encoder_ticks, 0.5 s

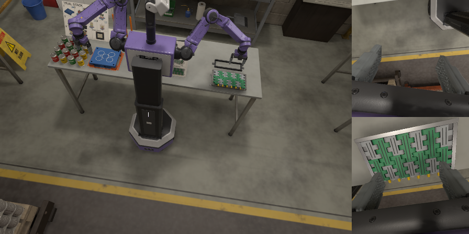R joints 144 21 -74 100 54 -65 103, 219 -665 222, 0 1 -100, -1 -100 -1, 94. L joints 148 -8 -123 136 48 -83 53, -7 472 356, 0 0 -100, -29 -96 0, 94. Torso joints 830. Base. Camera -1134 -247 1525, 51 0 -86, 13 -99 7
3684,2286,1205,3189,2661,1305,3217,94,3735,1955,649,3594,2589,1098,2653,94,830,0,0,2048

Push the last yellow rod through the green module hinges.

done
